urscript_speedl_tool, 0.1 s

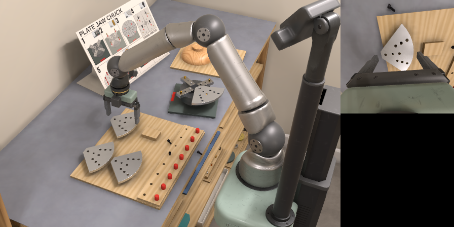R -175 1141 1333, 0 100 0, 91 0 -41, 110. Base. Camera 1205, 0 65 76, 100 0 0

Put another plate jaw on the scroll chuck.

speedl(in_tool([0.001, 0.003, 0.036, 0.00, 0.00, 0.00]), a=5)
rq_move(0)
set_base([0.000, 0.000, 0.00])
